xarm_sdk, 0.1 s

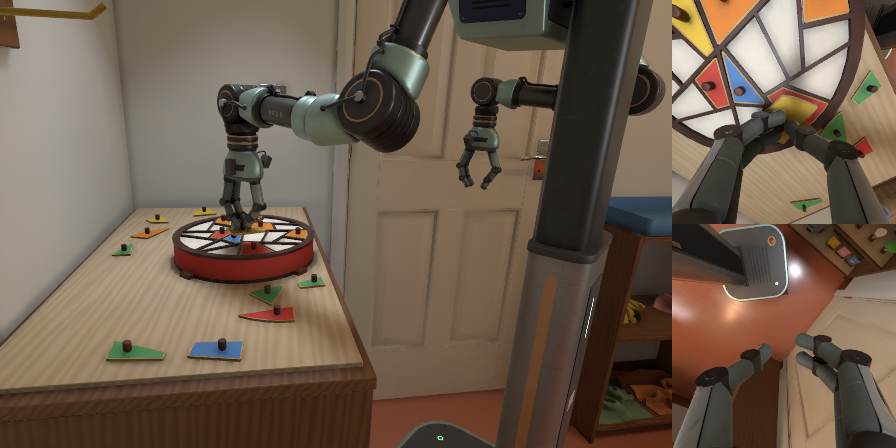R 181 -231 160, 0 0 -100, 100 -6 0, 25, tips 0 -22 146, 12 21 146, -12 21 146. L 417 368 120, 0 0 -100, -99 -14 0, 0, tips 0 8 144, 12 -6 146, -12 -10 146. Base. Camera -280 915 382, 61 -74 -29, -76 -65 3
right.set_servo_cartesian([181.0, -230.9, 160.1, 179.8, 0.0, 86.8])
right.set_gripper_position(171)
right.move_thumb(0.0, -21.7, 145.6)
right.move_index(11.5, 20.8, 146.5)
right.move_middle(-11.5, 20.8, 146.5)
left.set_servo_cartesian([417.0, 368.5, 119.6, -179.9, 0.2, -82.2])
left.set_gripper_position(0)
left.move_thumb(0.0, 8.5, 144.3)
left.move_index(11.5, -6.1, 145.5)
left.move_middle(-11.5, -9.8, 145.9)
base.move(0.0, 0.0, 0.0)

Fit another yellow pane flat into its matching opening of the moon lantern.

right.set_servo_cartesian([181.1, -231.1, 160.0, 179.8, 0.0, 86.8])
right.set_gripper_position(170)
right.move_thumb(0.0, -22.0, 145.7)
right.move_index(11.5, 20.7, 147.2)
right.move_middle(-11.5, 20.7, 147.2)
left.set_servo_cartesian([435.9, 302.0, 118.9, -180.0, 0.2, -87.3])
left.set_gripper_position(2)
left.move_thumb(0.0, 5.6, 143.0)
left.move_index(11.5, -3.9, 144.7)
left.move_middle(-11.5, -7.1, 144.8)
base.move(0.1, 0.0, 0.0)
